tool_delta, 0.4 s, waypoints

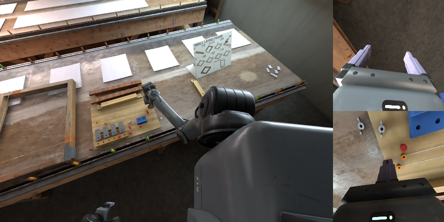R -112 821 512, 0 100 0, -97 0 -26, 3. L -316 871 -157, 0 100 0, -12 0 -99, 94. Base. Head -83 60. Camera 1654, 0 87 50, 100 0 0

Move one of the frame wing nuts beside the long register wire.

R439571496499499498497 L500499499 B500500500
